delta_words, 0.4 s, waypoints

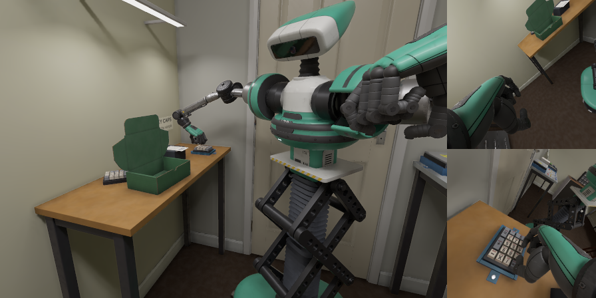R -150 338 1363, 6 98 19, 95 1 -32, 9, tips 18 30 107, 18 64 108, 6 44 74, -10 40 66, -21 39 60. L 209 64 282, -1 100 -1, 91 1 -41, 16, tips 17 -25 107, 17 -69 108, 7 -43 74, -10 -40 66, -21 -39 60. Base. Camera 392, 0 26 97, 100 0 0

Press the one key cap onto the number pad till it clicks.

R right 11 up 11 near 6 tipnear 2 ccw 7 open 1t500500500i499500501m500499500r500500500l501500500 L down 2 tipaway 0 close 1t500500500i499500500m500500500r500500500l500500499
